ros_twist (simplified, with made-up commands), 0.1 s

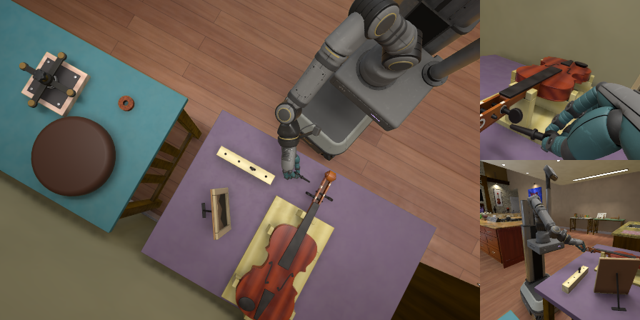R 531 26 119, 3 60 -80, 94 26 23, 0, tips 13 32 104, 17 46 105, 1 44 105. Base. Camera 679 -85 1108, -6 -5 -100, -67 74 0

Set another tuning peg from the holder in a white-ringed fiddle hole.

twist: {linear: {x: -0.022, y: 0.052, z: -0.039}, angular: {x: 0.27, y: -0.15, z: 0.09}}
gripper: {position: 0.000}
thumb: {thumb_x: 0.000, thumb_y: 0.000, thumb_z: 0.000}
index: {index_x: 0.000, index_y: 0.000, index_z: 0.000}
middle: {middle_x: 0.000, middle_y: 0.000, middle_z: 0.000}
cmd_vel: {linear: {x: 0.000, y: 0.000}, angular: {z: 0.00}}
